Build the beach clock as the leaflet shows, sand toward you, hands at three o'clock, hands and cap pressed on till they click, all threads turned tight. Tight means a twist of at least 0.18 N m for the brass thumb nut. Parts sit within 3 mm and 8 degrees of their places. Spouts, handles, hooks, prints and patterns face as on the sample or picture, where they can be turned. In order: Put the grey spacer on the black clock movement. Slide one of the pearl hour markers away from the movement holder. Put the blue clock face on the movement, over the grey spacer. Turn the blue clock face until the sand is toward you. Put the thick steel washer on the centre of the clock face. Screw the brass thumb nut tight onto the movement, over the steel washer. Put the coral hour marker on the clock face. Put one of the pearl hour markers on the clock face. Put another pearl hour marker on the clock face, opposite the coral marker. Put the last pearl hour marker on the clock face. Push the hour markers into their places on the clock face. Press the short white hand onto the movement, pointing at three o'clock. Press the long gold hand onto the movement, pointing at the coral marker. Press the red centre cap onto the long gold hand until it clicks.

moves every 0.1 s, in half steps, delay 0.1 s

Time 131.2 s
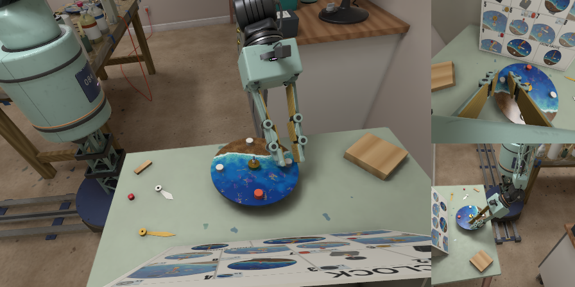C546 R527609341512568427401500483029e475442415

R499494503
R499486505
R498474508501500502500
R496466509502502503540
R489460509507508508540
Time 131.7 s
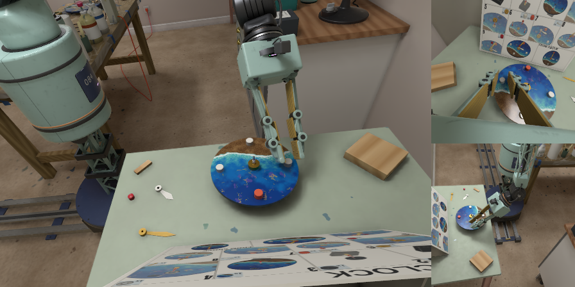C546 R526606342512568427401500483029e474440416

R484464507511510514540
R478472502517514518540
R470484497525516518540
R468494493533516516540
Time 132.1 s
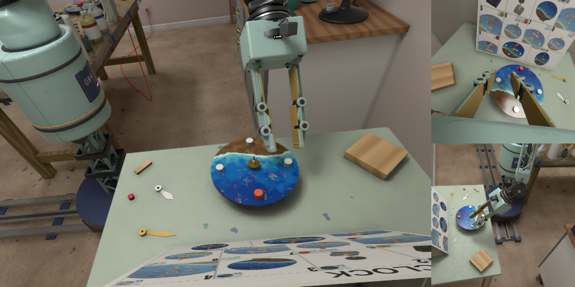C546 R523599344502573432401492489054e469432417

R464502491536514514540
R466508490539512507540
R466514490540510504540
R469516491541510499531
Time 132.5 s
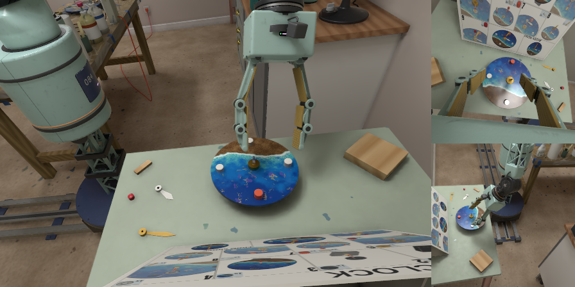C546 R516599343489586451401485496111e463429409

R472520491542508496500
R473522490542506492500
R477524493541506487500
R483526494536506486500
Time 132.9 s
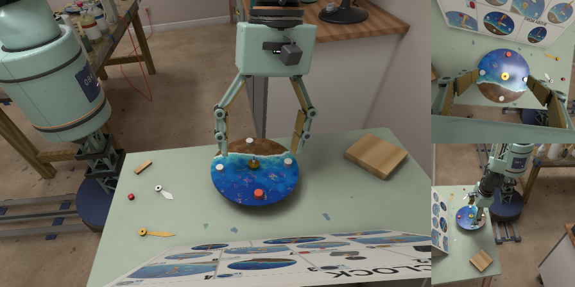C546 R510603341489596476401488497142e456428395

R487524494530504484500
R491520496522502487500
R493512497515502491500
R497506499509502495500
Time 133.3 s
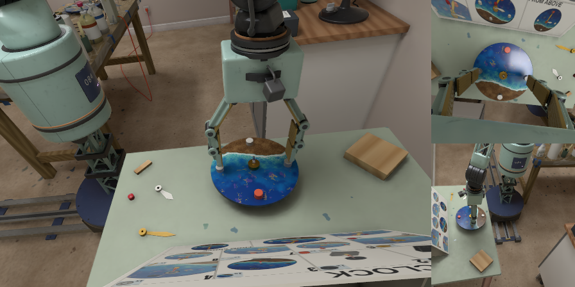C546 R508607340498600496400497498142e450429384

hold
hold
hold
R501508502
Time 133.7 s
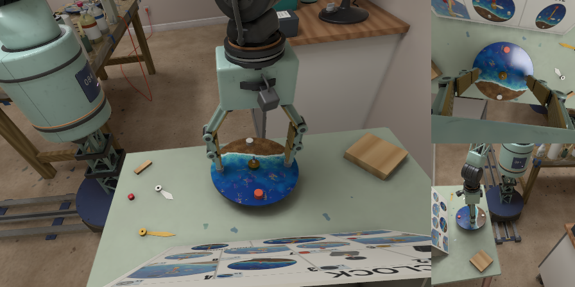C546 R507608340500600500400500499142e449430381

R501514502
R501520502
R500520500
R500522500
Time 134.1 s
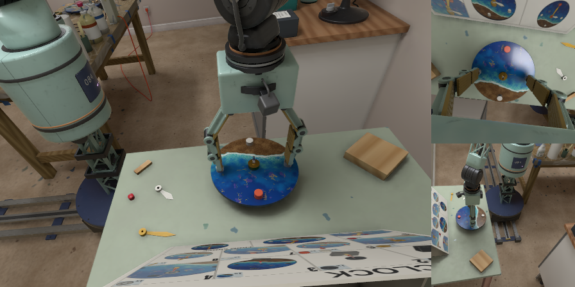C546 R507611340500600500400500499142e450431381

R500524500
R500524500
R500528500
hold
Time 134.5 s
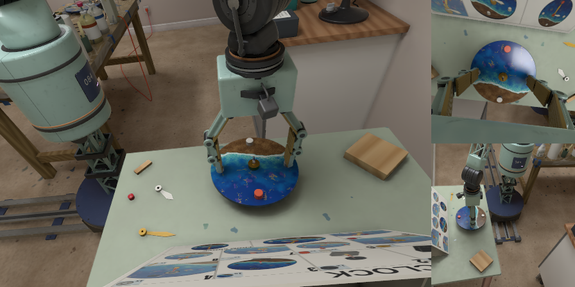C546 R507612340500600500400500499143e451432380

hold
R500522500
R500514500
R500502500
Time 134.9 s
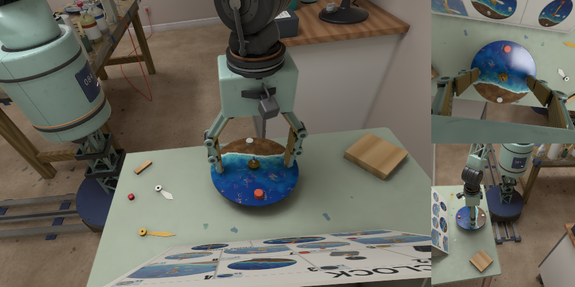C546 R508612340499600500400499499144e451433380

R500492500
R500486500
R500482500500502500500
R500488500500518500500
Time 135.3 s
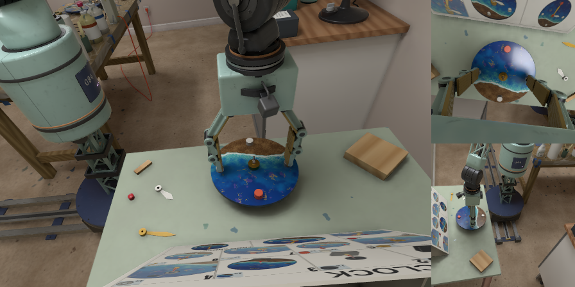C546 R507611340500600500400500499142e450431381

R500496500500536500500
R500500500500560500500
R500500500500576500500
R500500500500584500500
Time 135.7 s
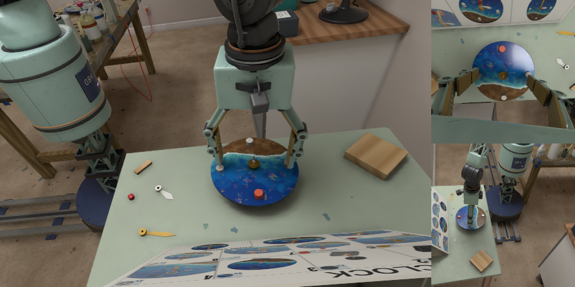C546 R507609340500600500403500524142e449430381

R500500500500586500500
R500500500500586500500
R500500500500586500500
R500500500500586500500
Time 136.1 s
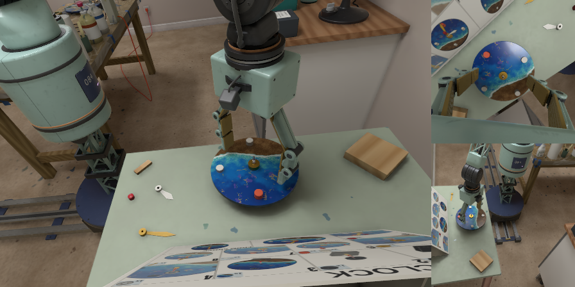C546 R507609340500600500430500571142e449430381

R500500500500582500500
R500500500500566500500
R500502500500548500500
R500506500500526500500
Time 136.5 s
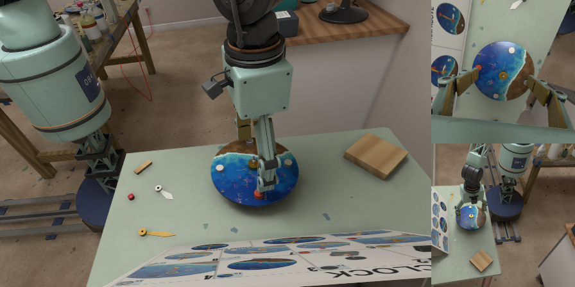C546 R507609340500600500487500599142e449430381

R500510500
R500516500
R500520500
R500520500
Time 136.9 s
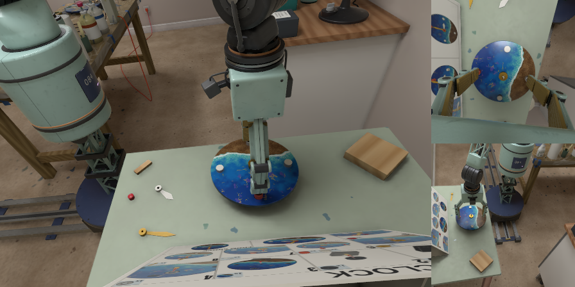C546 R507611340500600500499500600142e450431381

R500522500
R500526500
R500528500
hold
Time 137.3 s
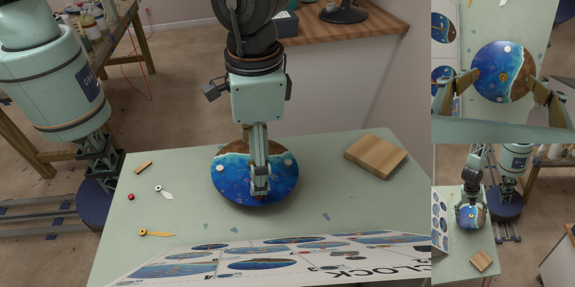C546 R507612340500600500499500600144e451432380

hold
R500522500
R498514501500500500500
R496498500500502500500
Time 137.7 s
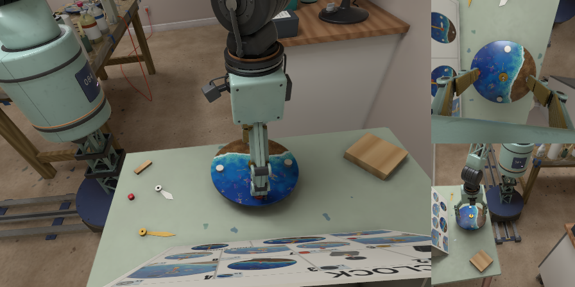C546 R507612340500600500499500600143e451432380

R487478501499506498460
R468458501499512498460
R448446498498516497460
R427454494499522498460
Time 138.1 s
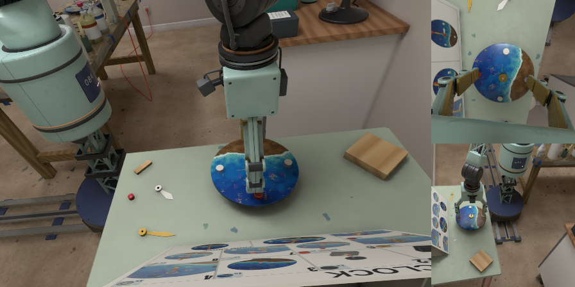C546 R504608340501600500503500600141e447428381

R408468494500528500460
R397480496500532500460
R393492496501532502460
R390502495502532503460
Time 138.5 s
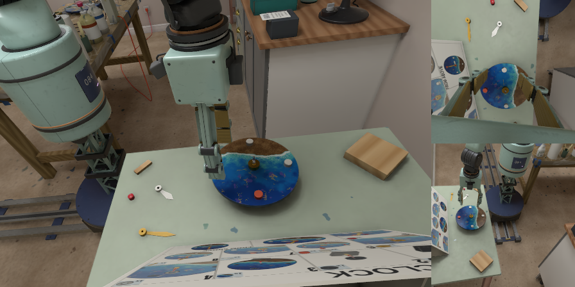C546 R487600339504600498522501597086e435416381

R390510495502532503460
R393522496503534505472
R400530496503534505500
R418538495503528505500
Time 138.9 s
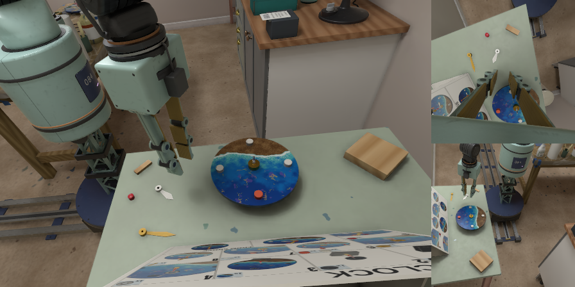C546 R464602338503600498545500589029e424411376

R434538499503524505500
R458534499503516505500
R477526500503510505500
R491514501
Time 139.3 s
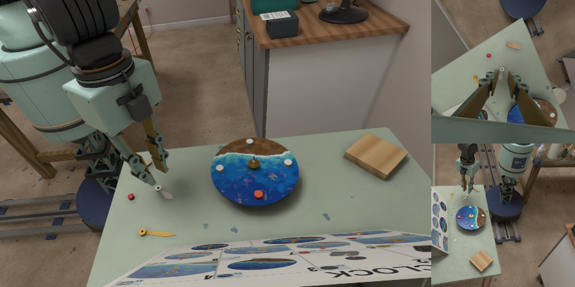C546 R450609338502600500560499580029e421414369

R497504499499502503500
hold
hold
R500508500
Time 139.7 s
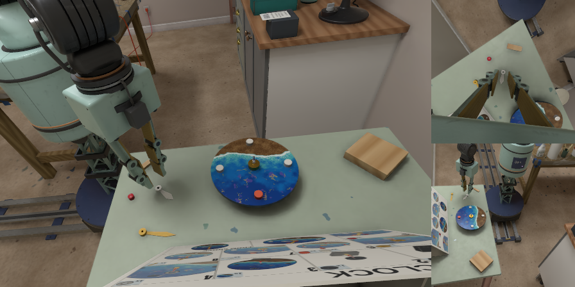C546 R449611338500600500562500579030e422416368

R501516502500502500500
R501530502500504500500
R501538502500504500500
R500540500500504500500
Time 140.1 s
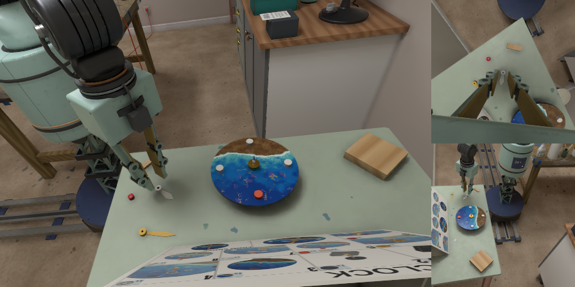C546 R449614338500600500563500578030e423418366

R500536500500504500500
R498526501
R500516500
hold
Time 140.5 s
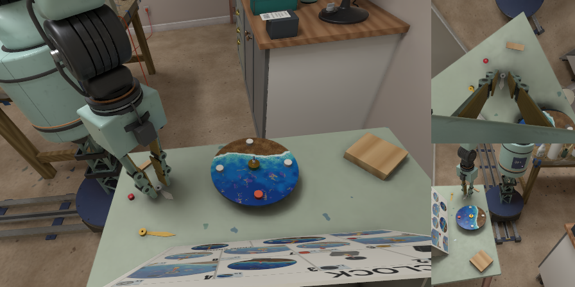C546 R449622338500600501565500576029e427424363

hold
hold
R500500500500500500470
hold
hold
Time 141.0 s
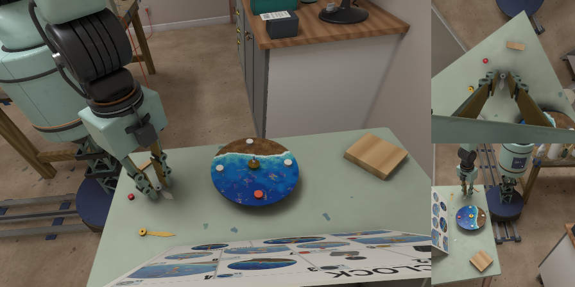C546 R449622338500600500565500576028e427424362

hold
hold
hold
hold
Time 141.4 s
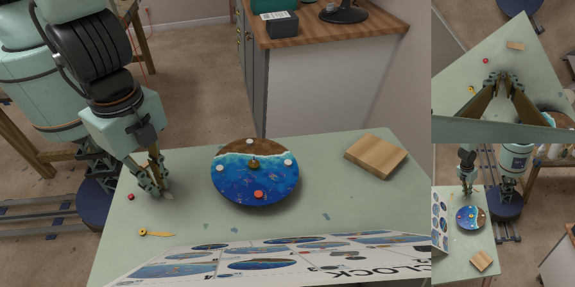C546 R449622338500600500565500576014e427425362

hold
R500494500
R504486500500502500500
R514472501500508500500
R526462501497512499500
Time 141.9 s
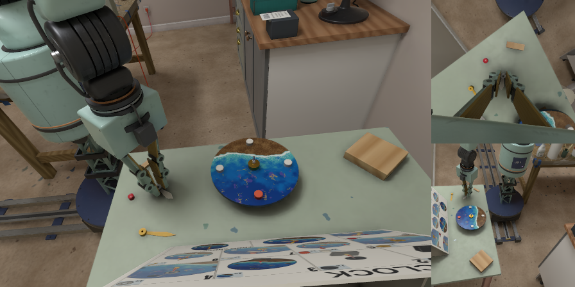C546 R449621338500600500565500576014e426424363

R543450502498518501500
R559446502500524500500
R575448502502528499500
R588454504501530497500
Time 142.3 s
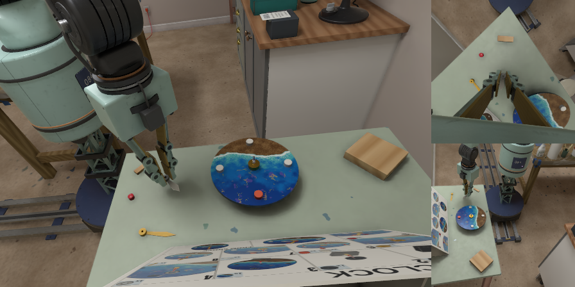C546 R457612338500600499574501567014e427417371

R595460504498532497500
R597462503498532497500
R598466505500532496500
R600474504502532496500
